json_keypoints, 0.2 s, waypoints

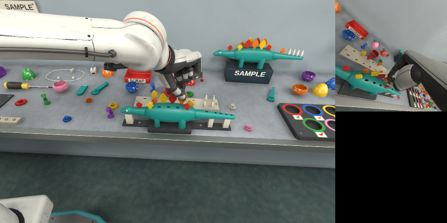R 325 -574 134, 6 -32 -95, 90 -40 19, 0, tips 17 59 175, 23 77 178, 9 64 89, -15 61 79, -31 59 72. Base. Camera -174 -465 491, 75 -10 -65, -12 -99 1
{"arm": {"points": [317.2, -535.8, 247.6, 315.5, -569.8, 132.1, 333.5, -577.7, 135.9], "thumb": [17.1, 59.3, 174.5], "index": [23.2, 76.9, 177.5], "middle": [9.0, 64.3, 89.4], "ring": [-14.7, 61.2, 79.5], "little": [-31.2, 59.3, 72.4]}, "base": [0.0, 0.0, 0.000]}

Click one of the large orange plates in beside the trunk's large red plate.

{"arm": {"points": [317.0, -534.9, 244.7, 315.3, -568.9, 129.2, 333.3, -576.8, 133.0], "thumb": [26.3, 101.4, 151.8], "index": [32.7, 33.6, 152.6], "middle": [8.9, 64.3, 89.2], "ring": [-15.0, 61.7, 79.1], "little": [-30.3, 58.9, 72.3]}}
